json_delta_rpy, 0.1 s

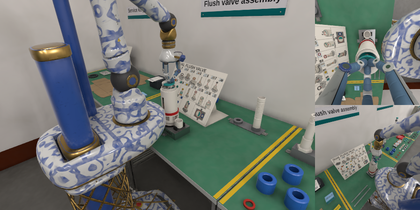R 301 24 288, -1 0 -100, -84 54 1, 1, tips 0 -8 147, 7 4 147, -8 4 147. Base. Camera -251 -637 593, 51 73 -45, 79 -61 -8

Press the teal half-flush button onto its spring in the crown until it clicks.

{"arm": {"position": {"x": -0.1, "y": 0.2, "z": -1.2}, "grip": 0.00}}
